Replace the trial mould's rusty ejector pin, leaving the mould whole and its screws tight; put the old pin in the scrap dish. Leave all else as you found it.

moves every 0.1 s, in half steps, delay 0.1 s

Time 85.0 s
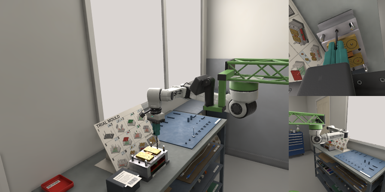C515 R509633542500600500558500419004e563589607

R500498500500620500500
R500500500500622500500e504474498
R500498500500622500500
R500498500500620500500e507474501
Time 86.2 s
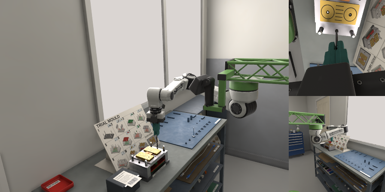C515 R509633543500600500410500544004e567573607

R500498500500620500500
R501498499500620500500e507464490
R500500500500622500500
R500498500499622501500e508460486
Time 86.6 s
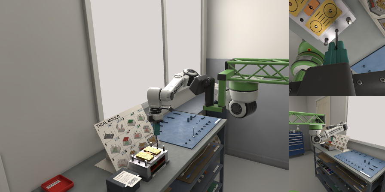C515 R509633542500600500477500597004e568566605

R500500500499620501500
R501498499500616500500
R501500499500612500500e500494497
R500500500500610500500
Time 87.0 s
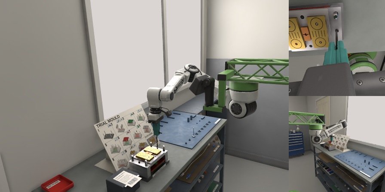C515 R509633542500600500559500581004e569559602

R501502501500610500500e500504503
R500506500500582500500e497516506
R500514500500540500500e495528511
R500514500e495522509
